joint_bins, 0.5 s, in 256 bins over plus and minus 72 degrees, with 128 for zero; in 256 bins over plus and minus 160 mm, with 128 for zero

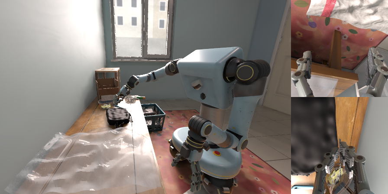R joints 16 72 125 37 -61 140, 581 -440 516, 67 -10 -74, 73 -10 67, 2. L joints 24 0 127 0 -108 -1, 486 240 385, 25 0 -97, 1 100 0, 104. Torso joints 7. Camera 823 541 850, -45 -85 -28, -89 46 1

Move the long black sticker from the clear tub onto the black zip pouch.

127 111 130 122 129 162 0 128 128 128 128 128 128 255 128
